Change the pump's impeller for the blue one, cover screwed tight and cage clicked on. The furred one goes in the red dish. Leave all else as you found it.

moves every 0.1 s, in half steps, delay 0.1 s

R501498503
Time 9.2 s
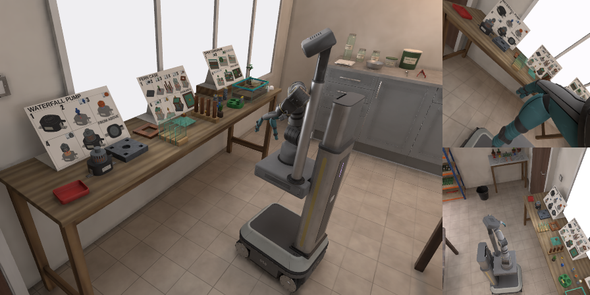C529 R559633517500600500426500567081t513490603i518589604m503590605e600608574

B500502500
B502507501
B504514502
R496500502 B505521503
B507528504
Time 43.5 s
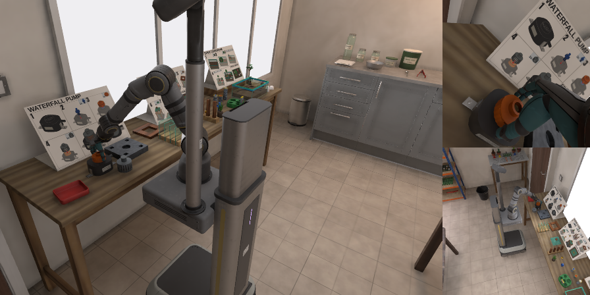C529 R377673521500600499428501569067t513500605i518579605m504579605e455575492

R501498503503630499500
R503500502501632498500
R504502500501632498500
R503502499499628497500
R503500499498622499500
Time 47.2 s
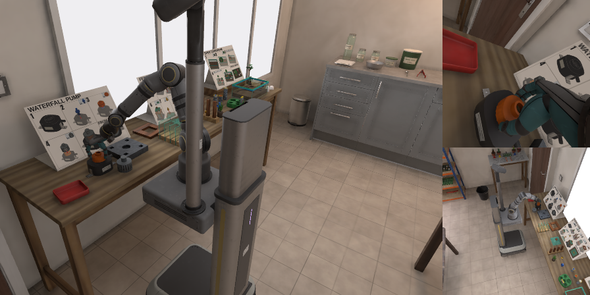C529 R377673520501600500400501497049t514508604i518569605m504570605e464578521

R501498503499396502500t499529494i499482497
R501498506497376501500t500528494i499483497m500490498
R501498506497370501500t501527495i499484497
R500498504497366501500t500526495
R500498504499366502500i499484498m501491499
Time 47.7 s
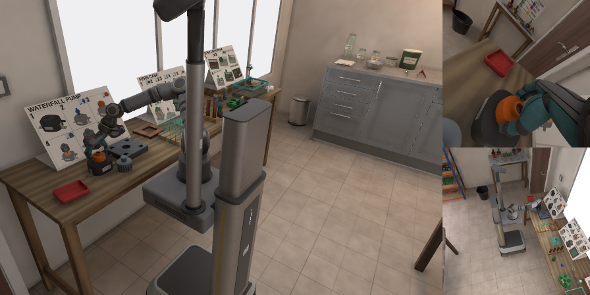C529 R377673520501600501431501427049t513508605i518569605m503570605e467603548

R500498504500370500500
R500496504500378500500
R499494502498398499500t500527495i499482497m500489498
R499492502498424499500
R500494500501454498500t501528494i499481497
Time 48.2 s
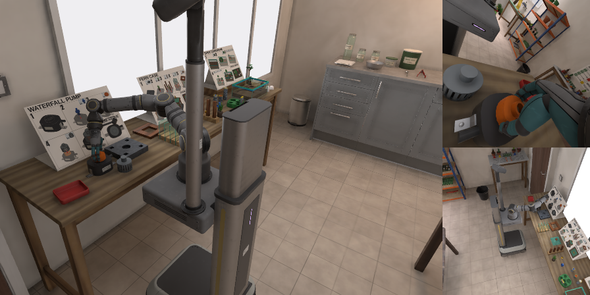C529 R377673520500600500520500402049t513508604i518570605m504571606e447619544

R502496501
Ri499482497
R502498501500498500500
hold
hold
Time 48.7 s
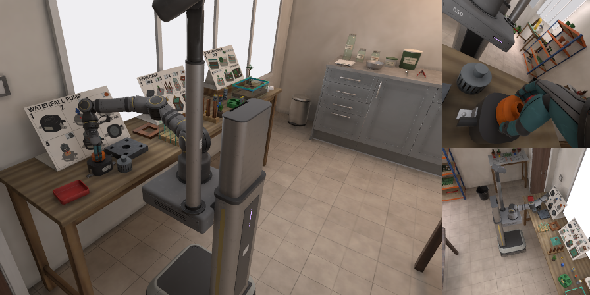C529 R377672520500600500539500408049t512508604i518569605m504571606e442620540

R500486500500516500500t502527495
R501470498500530500500
R506452494500542500500
R515446484500544500500e556464531
R536456459499544502500
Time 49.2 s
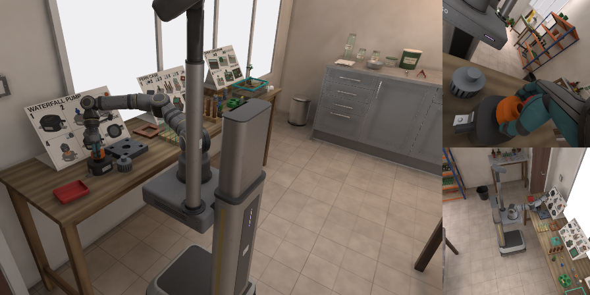C529 R378668520500600500526500403049t512508604i518569605m504571606e446616542

R555476436499544502500
R569502421498544499500
R568524422498544499500
R556554434498544499500
R540580452497544501500
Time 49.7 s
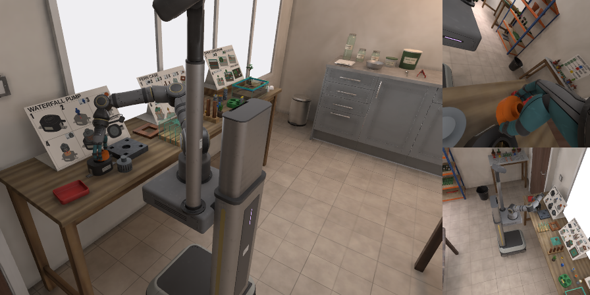C529 R390665505500600501488501401049t512508604i518569605m504571606e466605549

R525600471497544501500
R513602487499542502500
R505582496500528500500
R500556500500514500500
R499530502
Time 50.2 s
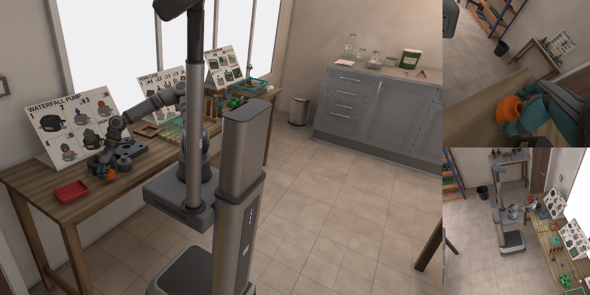C529 R394683500500600500461500408049t512508604i518569605m504571606e469605550

hold
hold
hold
Rt501514499i500491499m500495499
R500498500t500499500i500499500m500499500
Ri500501500m500501500
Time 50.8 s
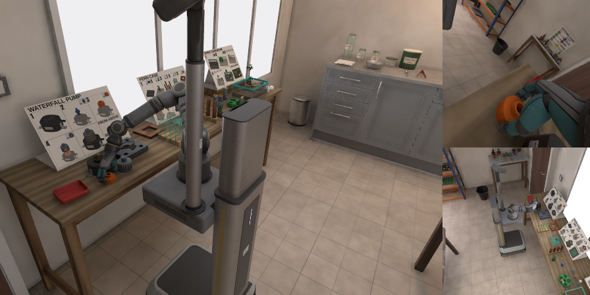C529 R394687500500600500459500409050t512507604i518569605m503571605e468606550

Rt500499500i500502500m500502500
Rt500499500i500503500m500503500
R502496501500502500500t500498500i500503500m500503500
R501478503500512500500t500493500i500508500m500508500
R499456502500522500500
R497426505500528500500m500504500e537450483
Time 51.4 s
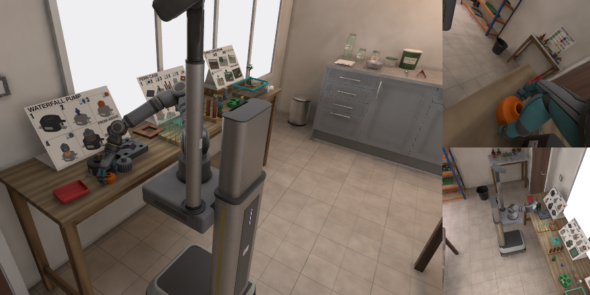C529 R394685500500600500456500410063t512501605i518577605m503577606e469603549

R491408511500530500500t500499500
R478410527500532500500
R461428546500532500500
R442456570500532500500
R429476583500532500500
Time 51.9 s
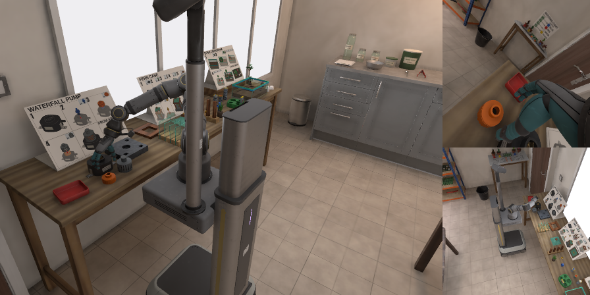C529 R391669504500600501437501422068t512499604i518579605m503580605e475594545

R430492581500532500500
R443498568499530502500
R466500542499522502500
hold
hold
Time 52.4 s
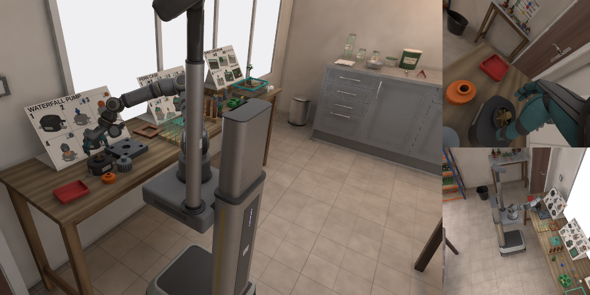C529 R377666519500600499421500438068t512499604i518579605m503580605e470595544

hold
hold
R500512500t500505500i500494500m500495500
R500524500503500499500t500511500i500488500m500489500
R500532500t500512500i500488500m500488500
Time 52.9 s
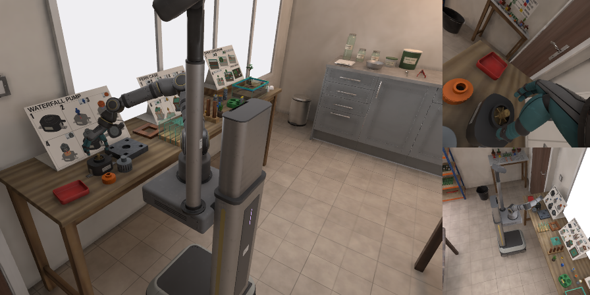C529 R377668520500600500420500440059t512503605i518574605m503575606e470595544

R500528500t500511500i500488500m500488500
R500520500t500511500i500488500m500488500
R500510500t500510500i500488500m500487500
R500504500t500510500i500488500m500487500
Rt500510500m500489500
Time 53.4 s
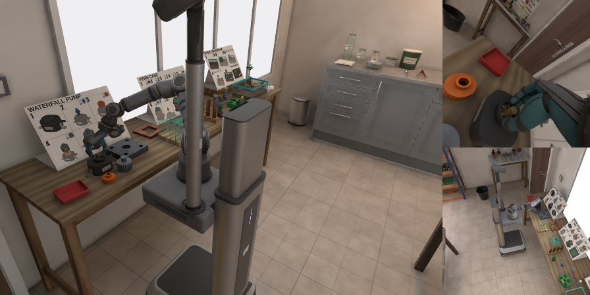C529 R377672520500600501420501440027t512518605i518557606m503557606e469596545

Rt500511500i500494500m500494500
Rt501502499i499497499m500498499
Rt501506498i499493498m500496498
Rt500503499i500498499m500498499
Rt500507498i500497499m500498499
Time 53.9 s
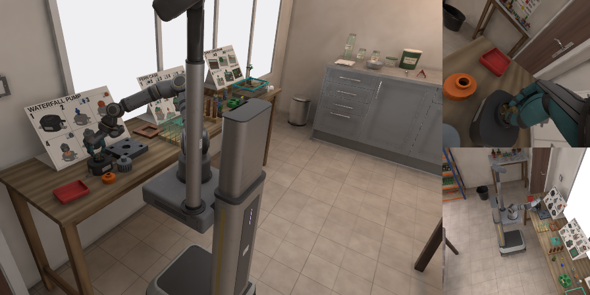C529 R377672520500600501420501440009t513527604i517548605m503548605e468596545

R500496500t501511497i500495498m500497499
R500486500500498500500
R500472500500496500500t501509498
R501448503t501508498
R499430497500496500500
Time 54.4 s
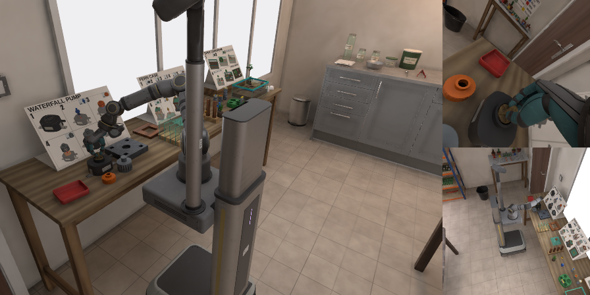C529 R377669520500600501421501439007t513529604i518548605m503548605e469596544

R496432483500496500500i499494498
R491448461
R482470432498496499500t501509497m501496498
R475484406498496499500e462486474
R472492392500494500500i500493498
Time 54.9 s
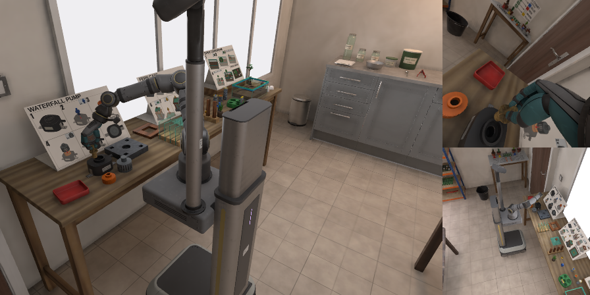C529 R375657512500600501423501436007t513529604i518548605m503548605e469591540

R472498387
R472504387499496502500t500510497
R471512389499496502500
R472528395499496502500t501512496i499493497m500495498
R476542404500496500500
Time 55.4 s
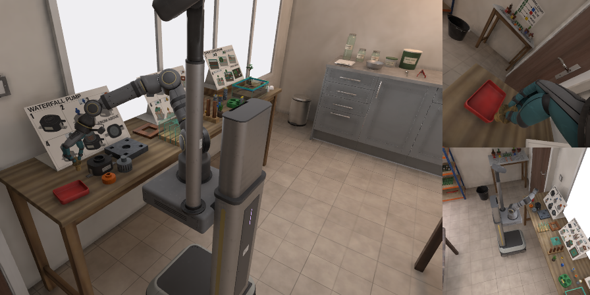C529 R368658487500600501425501434007t513529604i518548605m504548605e457588532

R482550424500496500500
R488548448500496500500
R494532472
R499516490499498502500
hold
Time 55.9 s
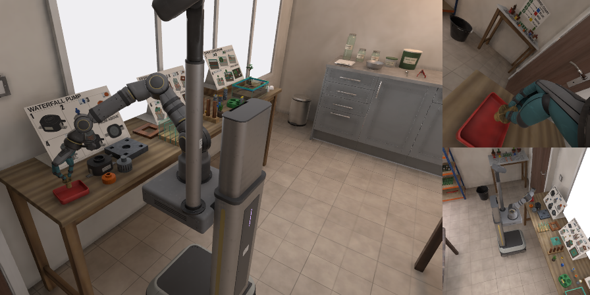C529 R364668473501600501427501432006t513529604i518548605m504548605e447591524

hold
hold
R502512501501500503500
R503528499502500504500
R503538499
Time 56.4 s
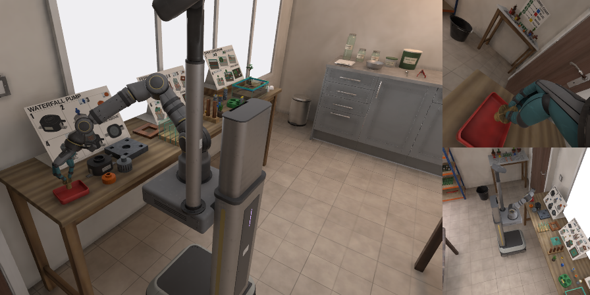C529 R364670473499600501427500432006t513529604i518548605m504548605e446591525

R502536501
R502526501
R501518503
hold
hold
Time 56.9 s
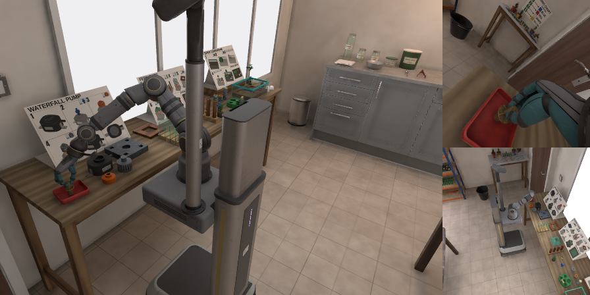C529 R365676473499600502427500431006t513529604i518548605m504548605e444593524

hold
Rt501509497i499495498m500496498
Rt500503499i500498499m500499499
Rt500499500i500501500m500501500
Rt500499500i500501500
R502498501498500499500t500498500i500502500m500502500
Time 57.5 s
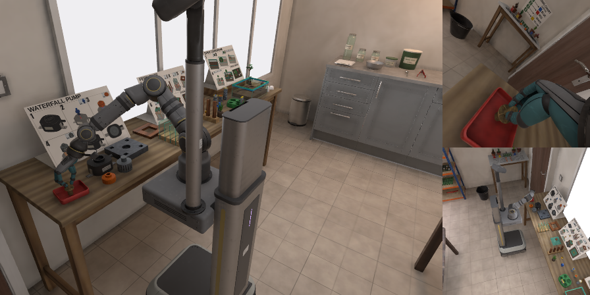C529 R364676473498600502427500431008t513528604i518549605m503548605e444593524

R502494501497502498500t500498500i500502500m500503500
R501480503497504498500t500494500i500506500m500508500
R501460503497508498500t500489500i500512500m500512500
R505430508498510499500t500485500i500516500m500516500
R509406515500512500500t500482500i500518500m500518500
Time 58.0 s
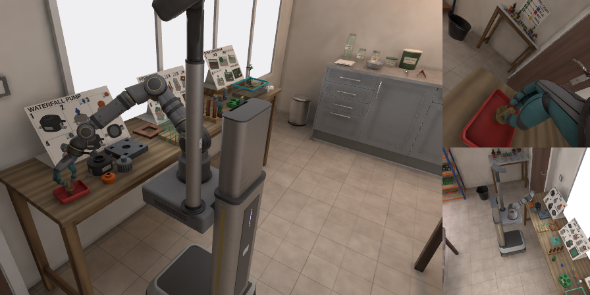C529 R365673473500600500426500433022t513521604i518555605m503556605e445592524

R521396534500510500500t500485500i500516500m500515500
R532404554500510500500e572462517
R543422575500510500500
R550438589500512500500
R557456598499512497500
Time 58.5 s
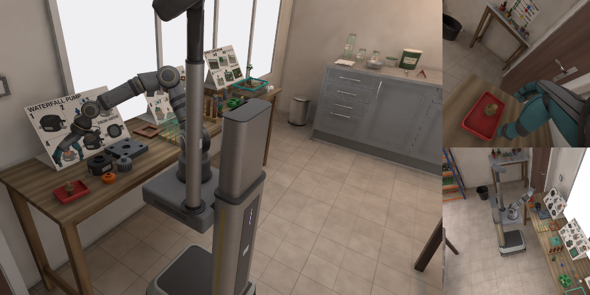C529 R370653481499600500420499440061t513502604i518576605m503576605e459583526

R561468602499510497500
R561480605499510497500
R561486605500510500500
R561494605500512500500
R561496605500512500500
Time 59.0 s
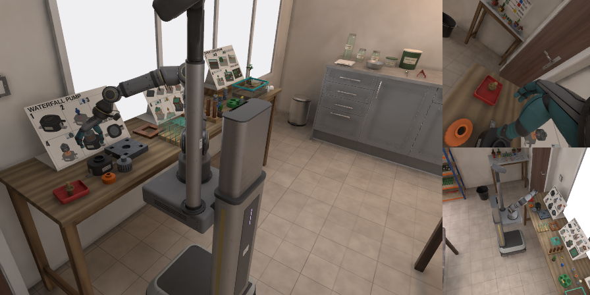C529 R383646503499600500415500447062t513502604i518577605m503576605e479580531

R562500608499510497500
R562500608499510497500
R563500606499510497500
R561500605500512500500
R561500605500512500500
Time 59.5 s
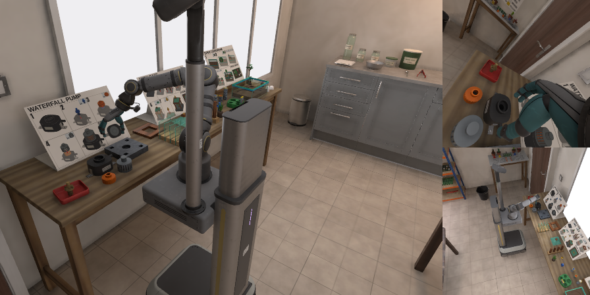C529 R397646526500600500411499454062t513502604i518577605m503576605e496584536

R558500603501512498500e553528510
R552500590501510498500e542524508
R540500571501510498500
R524500541
R510500518
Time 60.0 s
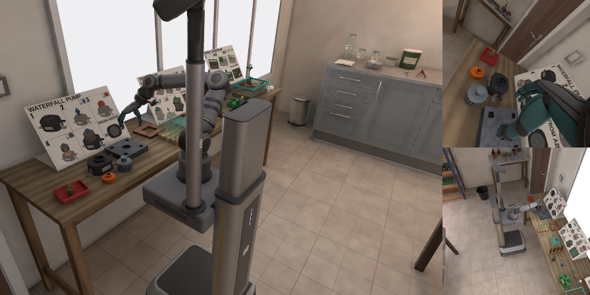C529 R410646547499600500408499462062t513502604i518577605m503576605e507589537

hold
hold
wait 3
R497500501
hold
R498500499
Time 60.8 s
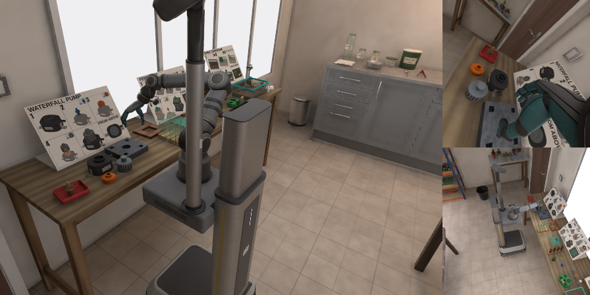C529 R411646549500600500407500463062t513502604i518577605m503576605e508589537

R498500499
hold
hold
hold
B500495500
B501487500
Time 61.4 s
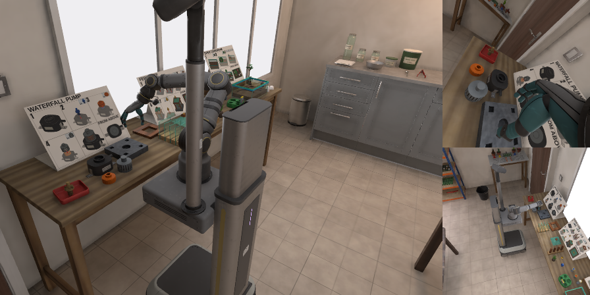C529 R411646549500600500407500463062t513502604i518577605m503576605e508589537

B501476500
B502467500
B502458500
B503450500
B503443501
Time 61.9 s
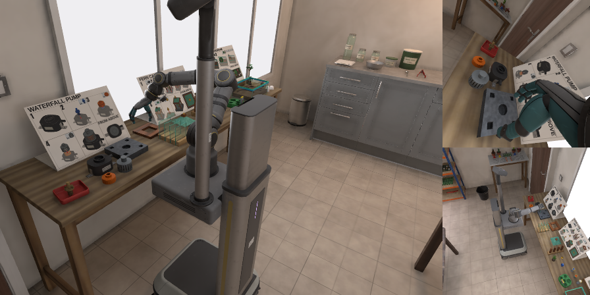C529 R418646563500600500407500463062t513502604i518577605m503576605e514589549

B503437501
B503432500
B503429500
B504428500
B504428501
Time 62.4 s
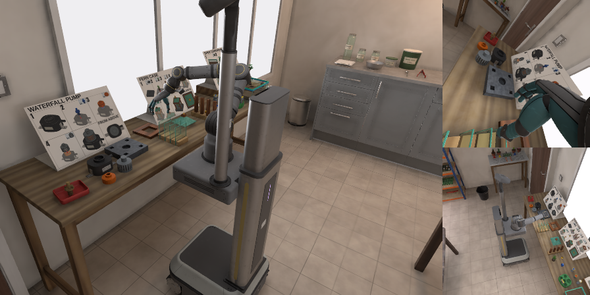C529 R436646592500600500407500463062t513502604i518577605m503576605e531589577

B504429501
B503431501
B503436500
B503441500
B503448500
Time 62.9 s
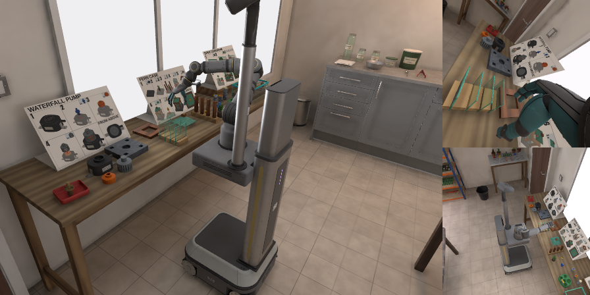C529 R455646625500600500407500463062t513502604i518577605m503576605e552589613

B502456500
B502465500
B501474500
B501484500
B500493500
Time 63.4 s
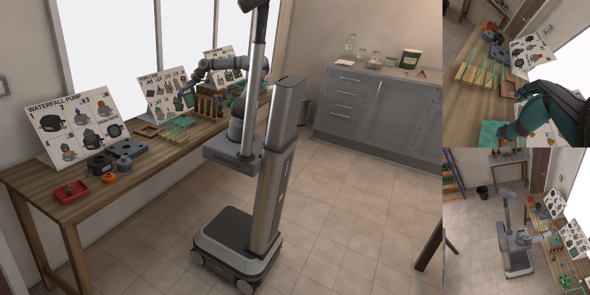C529 R463646640500600500407500463062t513502604i518577605m503576605e560589627

hold
hold
hold
hold
R514500526500504500500
R529500552500508500500
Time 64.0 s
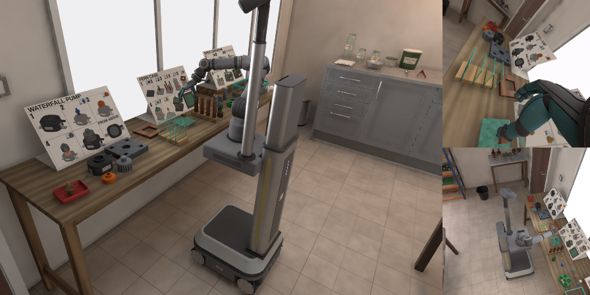C529 R464646640500600500407500463062t513502604i518577605m503576605e561589628

R547500582500512500500
R557500598500512500500
R561500605500512500500
R562500608500512500500
R563500609501512498500
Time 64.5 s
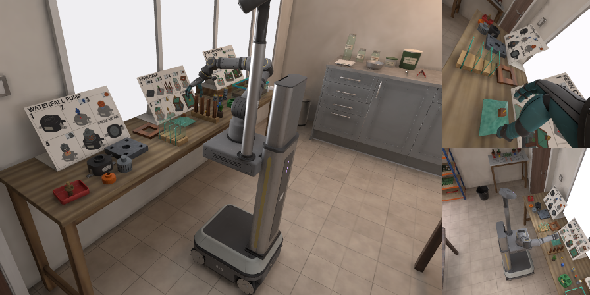C529 R474646656500600500405499470062t513502604i518577605m503576605e566593629

R563500609501512498500
R562500608501512498500
R562502608500514500500
R562506608500514500500
R563510606501512498500e488538530
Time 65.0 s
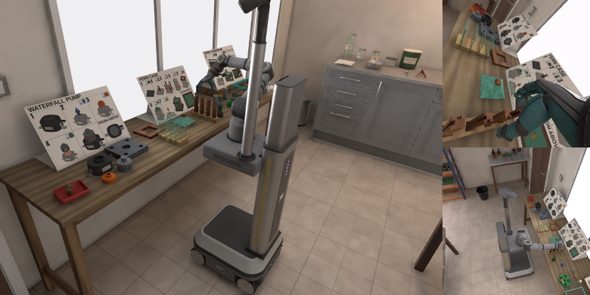C529 R488646681500600500402500479062t513502604i518577605m503576605e567599632

R561518605501512498500
R559526604501512498500
R557540600501512498500
R553556593503512499500
R545576578503514499500
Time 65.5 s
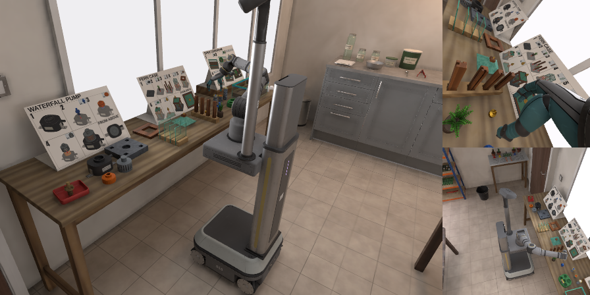C529 R502650704500600499401500488062t513502604i518577605m503576605e562608640

R536590563501514498500
R522590540501512498500
R510578521501512498500
R502548508
R501522503
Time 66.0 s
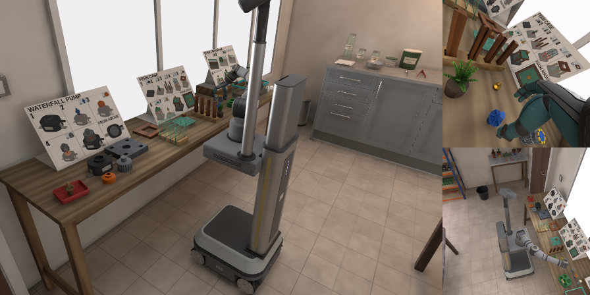C529 R510669717500600499400500498062t513502604i518577605m503576605e558619645

hold
hold
hold
R497510498501500503500t500504500i500496500m500497500
R495522497t500509500i500490500m500491500
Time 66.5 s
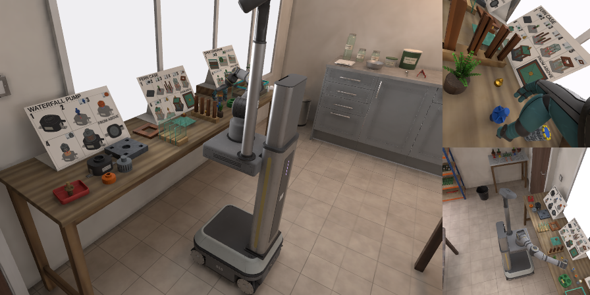C529 R510671717500600500400500500062t513502604i518577605m503576605e558620645

R495530497t500513500i500487500m500488500
R497528498t500512500i500487500m500488500
R498518499t500511500i500488500m500488500
R498510499t500510500i500489500m500488500
Rt500510500i500489500m500488500
